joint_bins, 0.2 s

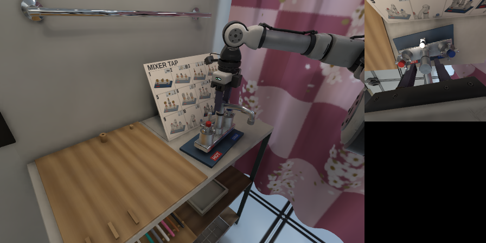R joints 74 94 -83 123 97 -94 -150, 633 -89 167, 0 0 -100, 32 -95 0, 46. Torso joints 655. Base. Camera 232 351 451, 70 -49 -53, -54 -84 5

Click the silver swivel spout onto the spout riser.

127 136 138 124 140 123 127 106 128 128 128 128
